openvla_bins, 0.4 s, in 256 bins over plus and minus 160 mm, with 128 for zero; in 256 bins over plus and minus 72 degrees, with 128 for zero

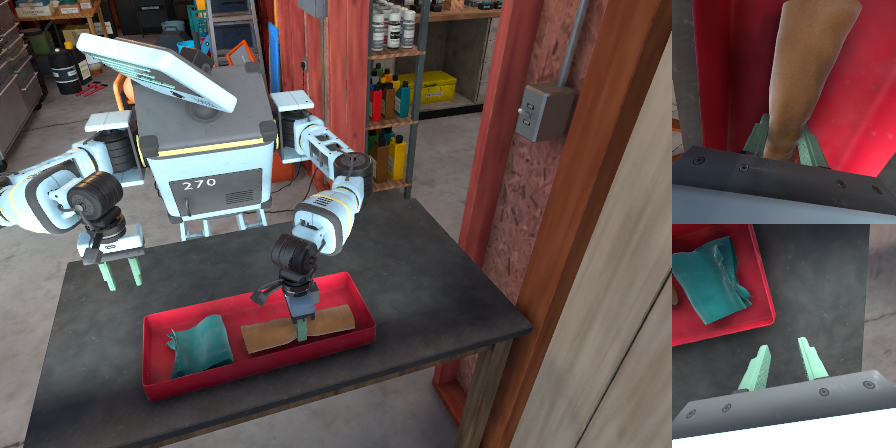R -441 119 948, 0 83 57, -95 18 -27, 40. L -82 231 1009, 0 83 56, -30 -54 79, 36. Base. Camera 782, 0 -82 -57

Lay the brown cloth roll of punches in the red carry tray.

128 128 128 128 128 128 92 128 128 128 128 128 128 110 128 128 128
